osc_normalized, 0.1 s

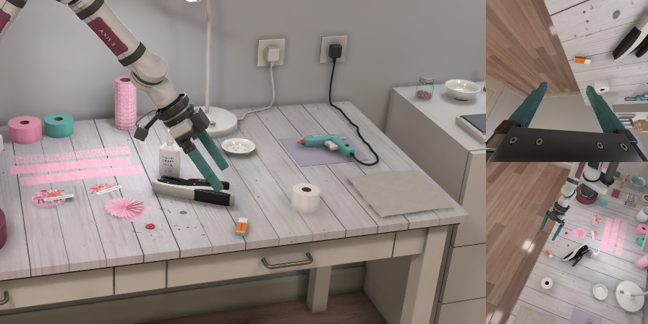R 496 66 150, 58 -3 -82, 6 100 0, 80. Camera 544 -1331 889, 0 89 -45, 100 3 5

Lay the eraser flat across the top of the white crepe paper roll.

[0.023, 0.030, -0.022, -0.004, -0.030, 0.000, -1.00]
